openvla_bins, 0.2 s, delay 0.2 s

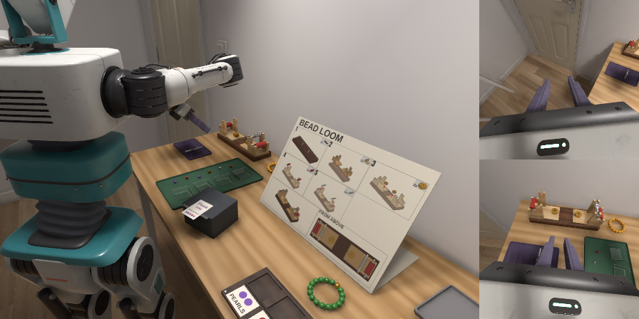R -143 -129 1229, 59 47 66, 53 39 -75, 24. L -635 -315 1197, 26 31 92, 94 14 -31, 46. Camera 586, -2 -88 -47

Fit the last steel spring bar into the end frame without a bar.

106 142 140 126 128 129 48 128 128 128 128 128 128 92
